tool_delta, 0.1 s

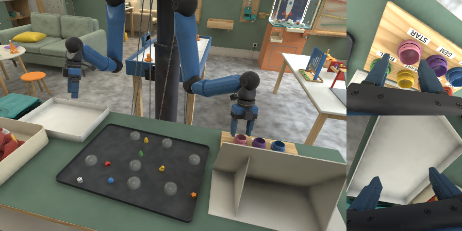R -464 491 918, -12 95 -29, 54 -18 -82, 94. L 311 542 717, 2 98 -18, 99 0 10, 57. Base. Camera 625, 2 55 84, 100 -4 0

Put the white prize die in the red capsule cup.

R500500500 L488458490501500508470 B500500500
